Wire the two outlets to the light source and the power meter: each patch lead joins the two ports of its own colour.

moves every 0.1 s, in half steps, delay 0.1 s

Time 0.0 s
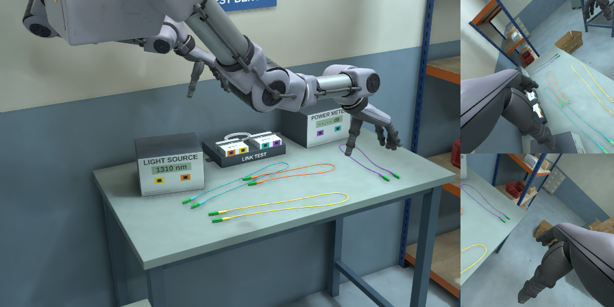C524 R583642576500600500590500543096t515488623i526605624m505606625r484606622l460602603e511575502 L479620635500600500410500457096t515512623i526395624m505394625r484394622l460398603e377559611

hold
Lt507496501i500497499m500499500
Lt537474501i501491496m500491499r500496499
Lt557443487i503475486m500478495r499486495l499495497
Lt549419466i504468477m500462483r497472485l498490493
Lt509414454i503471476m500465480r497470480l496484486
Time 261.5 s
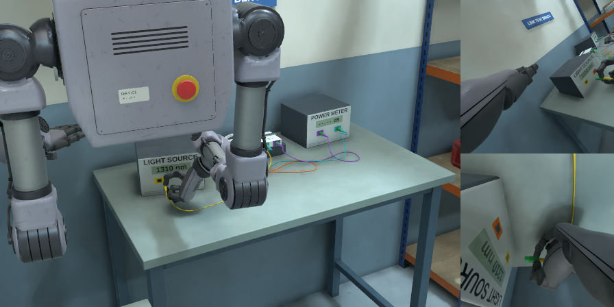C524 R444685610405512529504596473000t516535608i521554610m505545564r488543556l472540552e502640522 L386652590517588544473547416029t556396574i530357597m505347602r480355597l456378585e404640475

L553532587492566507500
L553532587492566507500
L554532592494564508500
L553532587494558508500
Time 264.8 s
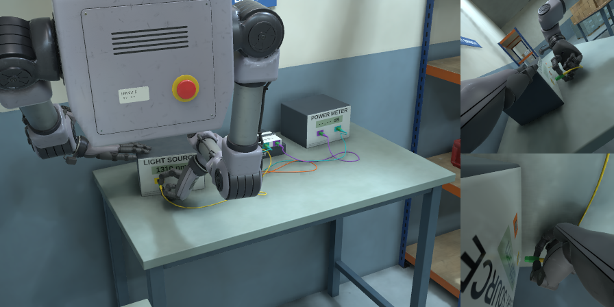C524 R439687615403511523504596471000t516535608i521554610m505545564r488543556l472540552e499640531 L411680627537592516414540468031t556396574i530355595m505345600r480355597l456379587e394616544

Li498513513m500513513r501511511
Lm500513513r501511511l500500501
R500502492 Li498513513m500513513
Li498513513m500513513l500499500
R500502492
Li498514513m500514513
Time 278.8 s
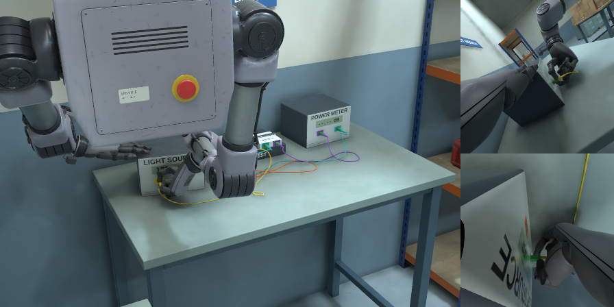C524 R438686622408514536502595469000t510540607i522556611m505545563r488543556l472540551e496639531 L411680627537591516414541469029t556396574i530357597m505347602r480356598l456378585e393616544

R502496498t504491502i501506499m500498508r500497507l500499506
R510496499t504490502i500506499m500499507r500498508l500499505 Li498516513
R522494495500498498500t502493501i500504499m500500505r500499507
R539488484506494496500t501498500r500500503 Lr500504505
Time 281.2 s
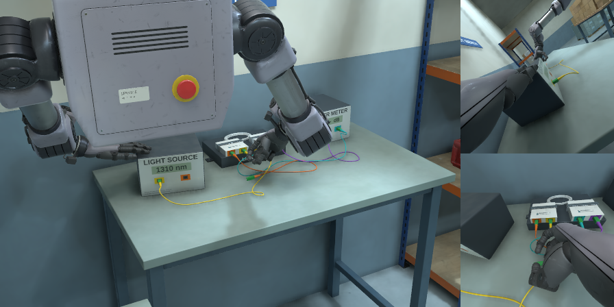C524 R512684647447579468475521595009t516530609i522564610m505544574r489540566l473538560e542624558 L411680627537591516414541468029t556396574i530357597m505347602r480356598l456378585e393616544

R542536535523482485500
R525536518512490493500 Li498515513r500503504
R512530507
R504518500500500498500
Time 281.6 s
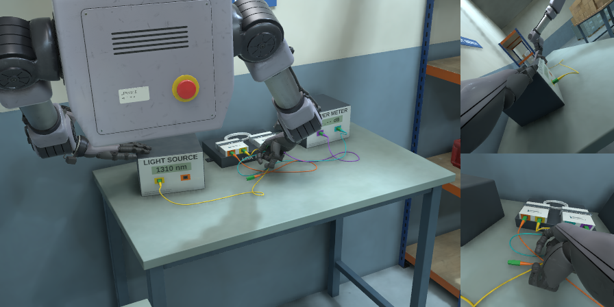C524 R520692654456586475466510593009t516530609i522564610m505544574r489540566l473538560e538619568 L411680627537591516414541468029t556396574i530357597m505347602r480355598l456378585e393616544

Li498515514r500503503
Li498515514
Li498515514
R498504494 Li498515514
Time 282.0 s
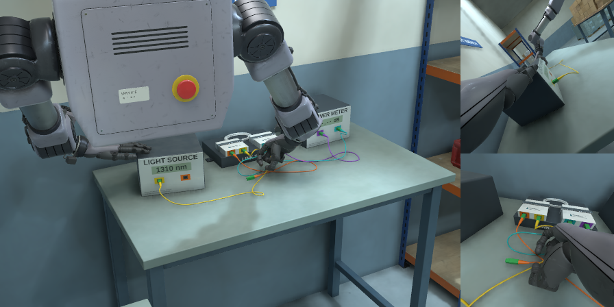C524 R520693654457587475466510593009t516530609i522564610m505544574r489540566l473538560e536619570 L411680627537591516414541468029t556396574i530357597m505346602r480355597l456378585e394616544

R485506487 Li498515514
R469510476 Li498515514
R460516469 Li498515514
R458520469 Li498515514
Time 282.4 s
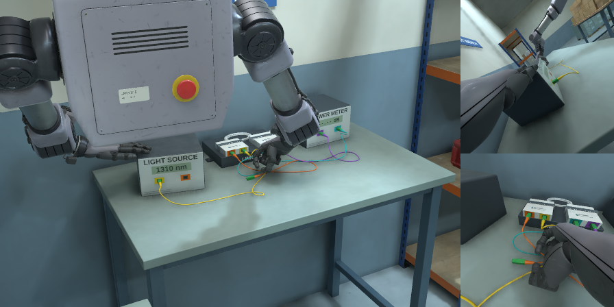C524 R516694651457587475466510593009t516530609i522564610m505544574r489540566l473538560e536621567 L411680627537591516414541468029t556396574i530357597m505346602r480355597l456378585e393616544

R473522478502500502500
R489526487 Li498516514
R498520496500500500500
R500514498 Lm500518517
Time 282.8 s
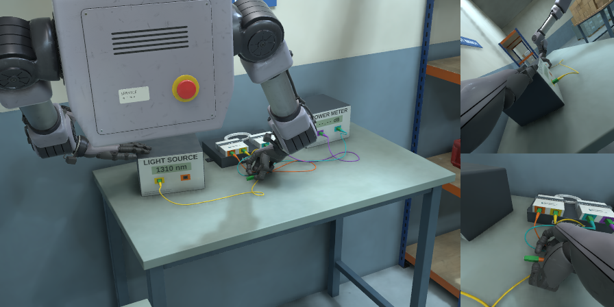C524 R511699648456587476466509594009t516530609i522564610m505544574r489540566l473538560e534625563 L411680627537591516414541468029t556396574i530357597m505347602r480355597l456378585e393616544

hold
hold
R500506492 Lm500517516
Lm500517515r500504504
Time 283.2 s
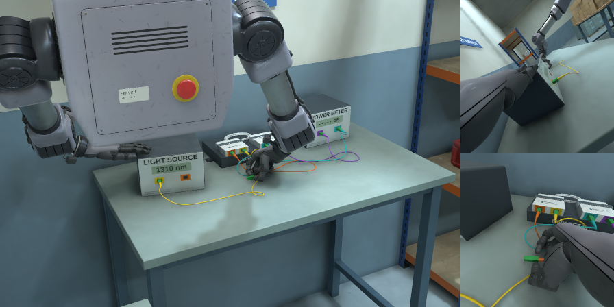C524 R511699649457587476466509594009t516529608i522563610m505544574r489540566l473538559e533625564 L411680627537591516414541468029t556396574i530357597m505346602r480355597l456378585e393616544

hold
hold
R500504494t499502500i500498500 Lm500518516
Rt500505500i500495500
hold
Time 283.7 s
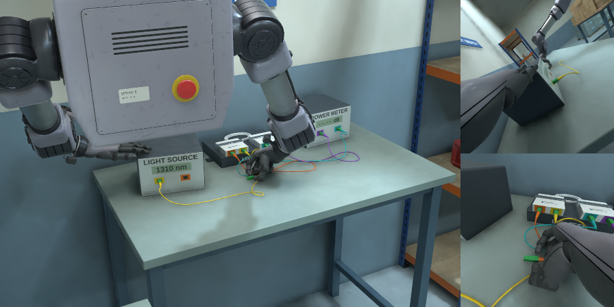C524 R511699649457587476466509594008t516530608i522563610m505544574r489540566l473538560e533625563 L411680627537591516414541468029t556396574i530357597m505347602r480356597l456378585e393616544

Ri500495500 Li498515514
Rt500502500i500495500 Li498515514
Rt499502500i499495500 Li498515514
Rt499503500i499495500 Li498515514
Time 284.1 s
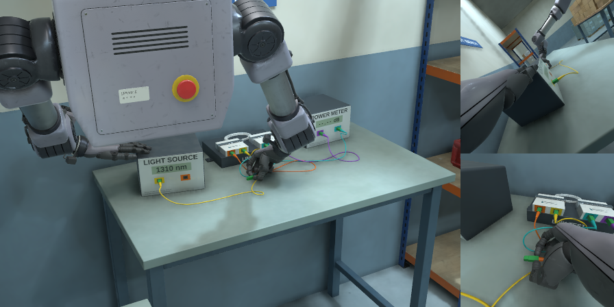C524 R511699649457587476466509594001t516534608i522557610m505544574r489540566l473538559e533625564 L411680627537591516414541468029t556396574i530357597m505347602r480356597l456378585e393616544

Rt500501499i500497498 Li498515514
Rt500506497i499494496m500500498r500500498l500500498 Li498515514
Rt501510496i499490494m500500497r500500497 Li498515514
Rt501511495i499490494m500500497r500500497l500500497 Li497515514
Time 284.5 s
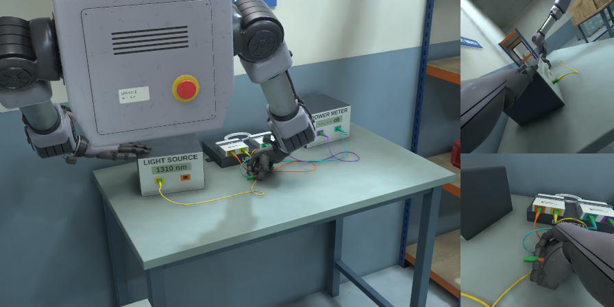C524 R511699649457587476466509594000t516535608i521554609m505544574r489540566l473538559e533625564 L411680627537591516414541468029t556396574i530357597m505346602r480356597l456378585e393616544

Rm500500497r500500497 Li497515514
Rm500500497r500500497l500500498 Li497515514
Rm500500497r500500497l500500498 Li497515514
Rm500500497r500500497l500500498 Li497515514
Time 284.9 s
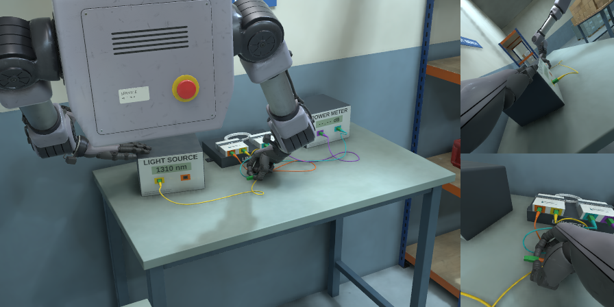C524 R511699649457587476466509594000t515535608i521554610m505544569r489540562l473538556e533625564 L411680627537591516414541468029t556396574i530357597m505346602r480356597l456378585e393616544

Li497515514
R500498494m500500497r500501497l500501498 Li497515514m500519516
R500490492 Li497515514r500503505
R502476494t501509496i499491495m500500497l500501498 Li497515514
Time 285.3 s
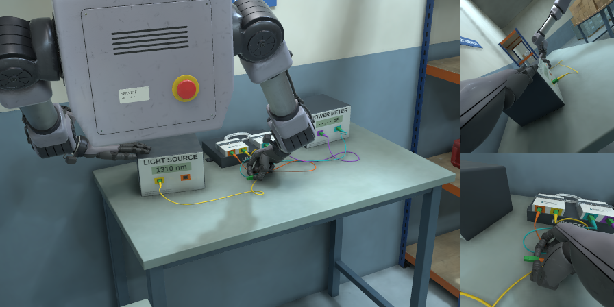C524 R510699649457587475466509593000t515535608i521554610m505544566r489540558l473538554e534625563 L411680627537591516414541468029t556396574i530357597m505347602r480356597l456378585e393616544

R502464496t501506498i500494497m500501498r500501499l500501498 Li497515514
R500458496t501505498i500495497 Li497516514r501505505
R498456496r500502499l500501499 Lr501505506
R500466496r500501500l500501500 Li497515514r501505505
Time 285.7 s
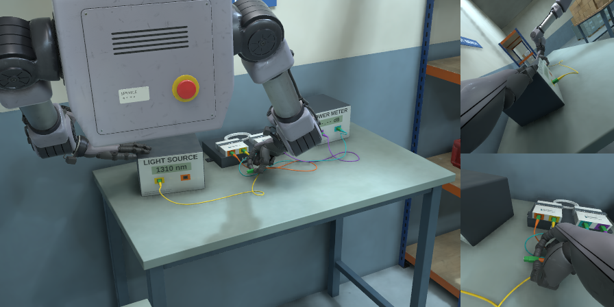C524 R511692648457587476466509594000t515535608i521554610m505545563r488542556l472539551e537625560 L411680627537591516414541468029t556396574i530357597m505347602r480355598l456378585e393616544

Rt501506498i499494497 Li498515514
Rt501505498i500495497 Li498515514r501507507
Li498515513r500502502
Li498514513
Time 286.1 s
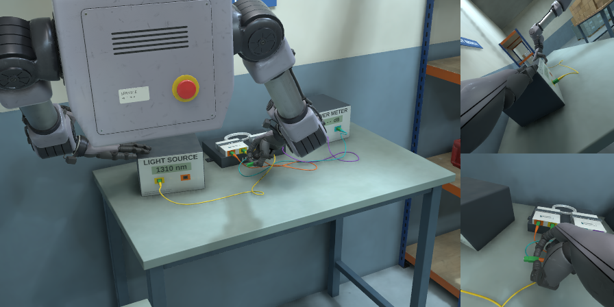C524 R511687648457587475466509593000t515535608i521554610m505545563r488543556l472540551e539625559 L411680627538591516414541469028t556396574i530358598m505348603r480357599l456378585e394616544

Li498514513r500502501
R497500492498502502500 Li498514512r500502501
R485494481490508505500 Li498514512r500502500
R474490470481516511500 Li498514512
R462486460471526518500 Li498514513
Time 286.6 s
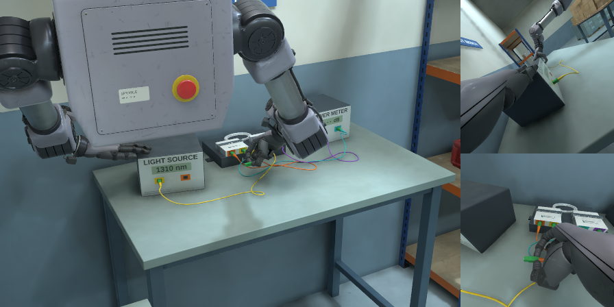C524 R508686646453584473470513594000t515535608i521554610m505545563r488543556l472540551e540626557 L411680627538591516414541469029t556396574i530357597m505347602r480356598l456378585e394616544

R457486453460532524500t501506498i499494497 L495532486i498514513r500504502
R457486453456536525500t501507497i499493496 Li498514513m500519517
R460488459456536523500t501508496i499492495 Li498514513r500502502
R462490460454536523500t501507497i499493496r500500499 Li498514513m500519517
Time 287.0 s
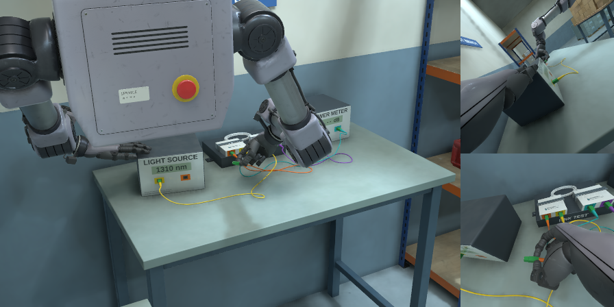C524 R499682637433566466489536592000t515535608i521554610m505545563r488543556l472540551e541628550 L411680627537591515414540468029t556396574i530357597m505346601r480357596l456378585e393616544

R462492460453536521500t502506497i500494496 Li498514514m500519517
R464494460451536519500t502505498i500495497 Li498514514r500503504
R464494460451538519500t501505498r500500501 Li497515514
R466494462453538517500 Li497515514
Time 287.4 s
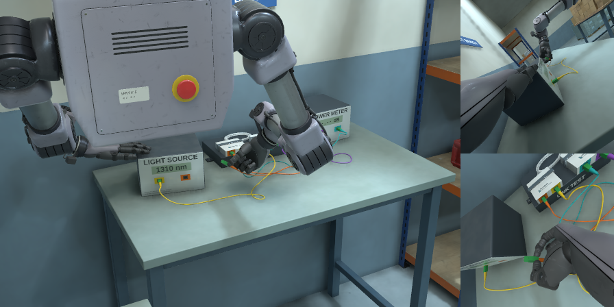C524 R490679630415542468504566575000t515535608i521554610m505545563r488543555l472540551e541630545 L411680627537592515414540468030t556396574i530356596m505346601r480356596l456378585e393616544

R466498462451538517500 Li497515514r501504505
R464500462451536515500 Li498514513r501504505
R464500462451536513500 Li498514513m500519518r500503505
R462502460449536513500 Li498515513r501504505
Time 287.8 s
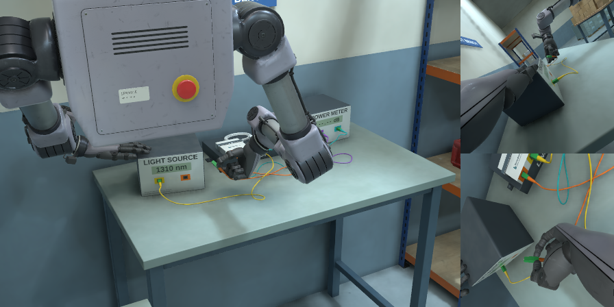C524 R482677623404522482512589544000t515535608i521554610m505545563r488543557l472540551e540633538 L411680627537591515414540468030t556396574i530357597m505346602r480356597l456378585e393616544

R462504462451536511500 Li497515513r500503504
R461508457449536511500 Li497515513m500518516
R457512457449536509500 Li498514513m500518517
R452518459449534509500 Li497515514m500518516
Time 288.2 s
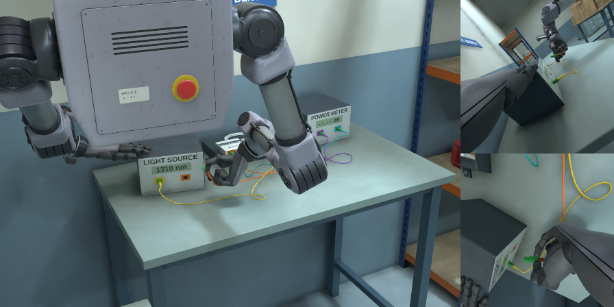C524 R473677615401511503511599505000t515535608i521554610m505545563r488543557l472540551e536636531 L411680627537591516414541468029t556396574i530357597m505346602r480355598l456378585e393616544

R448522465455530507500 Li497515514r500502503
R451526477466524504500 Li497515514
R458528493476516503500 Li497515514r500504504
R476522507488508501500 Li497515514r501506506
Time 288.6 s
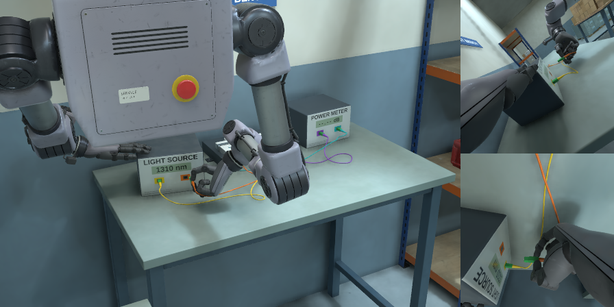C524 R462682610403510521505596473000t515535608i521554610m505545563r488543557l472540551e525639525 L411680627537591516414540468030t556396574i530356596m505346601r480355597l456378585e394616544

R489514511 Li497515514r501505505
R496508506 Li497515514r500502502
Li497515514m500519516r500503503
Li497515514
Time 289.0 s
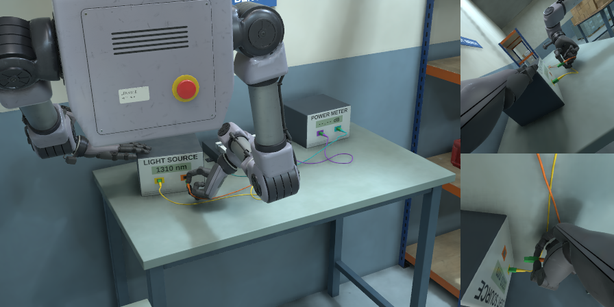C524 R460685613403511523504595470000t515535608i521554610m505545563r488543557l472540551e520640528 L411680627537591516414540468030t556396574i530357597m505346602r480355597l456378585e394616544

Li497515514
R500502500 Li497515514
R497508510498502500500 Li497515514
R495510522496502500500 Li497515514
R494510528494502500500 Li497515514
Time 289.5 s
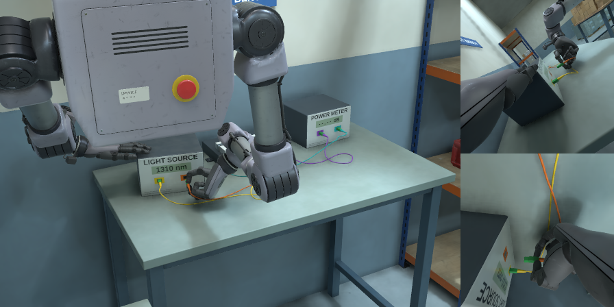C524 R460685614403511523504595470000t515535608i521554610m505545563r488543557l472540551e520640529 L411680627537591516414540468029t556396574i530357597m505347602r480355597l456378585e393616544

R494508528 Li497515514
R495506520 Li497515514
R495504512 Li497515514
Li497515514
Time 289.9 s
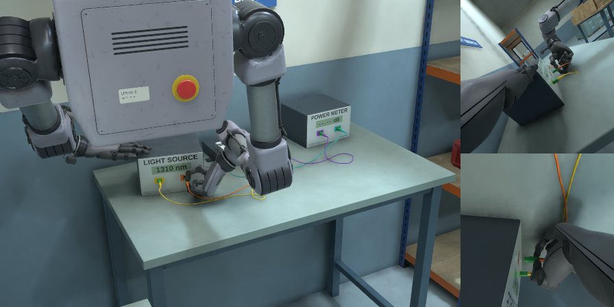C524 R459687620403512523504594467000t515535608i521554610m505545563r488543557l472540551e517639536 L411680627537591516414540468029t556396574i530357597m505347602r480355597l456378585e394616544

Li497516514
Li497516514
Li497515514m500519517
R500502496 Li497515514
R500504500 Li497515514
